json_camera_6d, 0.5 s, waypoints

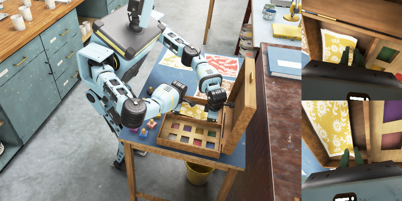R 147 60 1358, 6 55 83, -26 81 -52, 16. L 326 98 1318, 6 56 82, -27 80 -53, 16. Base. Camera 996, 0 -74 -67
{"right": {"position": [0.147, 0.060, 1.358], "rotation": [0.962, 0.187, -0.198, -0.265, 0.813, -0.518], "gripper": 0.016}, "left": {"position": [0.326, 0.098, 1.318], "rotation": [0.962, 0.188, -0.196, -0.265, 0.804, -0.532], "gripper": 0.016}, "base": [0.000, 0.000, 0.000]}

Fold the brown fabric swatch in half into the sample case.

{"right": {"position": [0.144, 0.014, 1.307], "rotation": [0.962, 0.187, -0.198, -0.264, 0.813, -0.519], "gripper": 0.016}, "left": {"position": [0.324, 0.053, 1.267], "rotation": [0.962, 0.188, -0.196, -0.265, 0.804, -0.532], "gripper": 0.016}, "base": [0.000, 0.000, 0.000]}
